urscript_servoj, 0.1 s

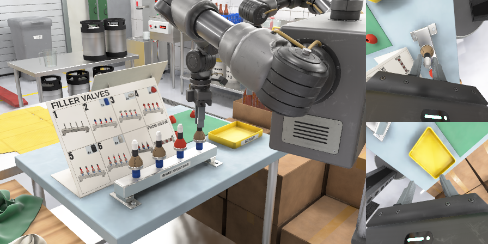R joints 123 51 -126 122 -72 12 112, 439 -361 211, 0 -1 -100, 71 -71 0, 62. L joints 110 -17 -120 83 -56 23 59, 475 -89 156, 0 1 -100, -73 68 0, 25. Torso joints 804. Base. Camera -142 911 615, 53 -77 -36, -83 -56 0
servoj([2.1441, 0.8868, -2.1960, 2.1332, -1.2544, 0.2121, 1.9516]) # right
rq_move(111) # right
servoj([1.9254, -0.3042, -2.0979, 1.4468, -0.9788, 0.4078, 1.0299]) # left
rq_move(197) # left
set_torso([0.804])
set_base([0.000, 0.000, 0.0000])

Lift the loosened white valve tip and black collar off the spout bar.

servoj([1.9177, -0.2986, -2.0943, 1.4482, -0.9798, 0.4040, 0.5294]) # left
set_base([0.000, 0.000, 0.0003])
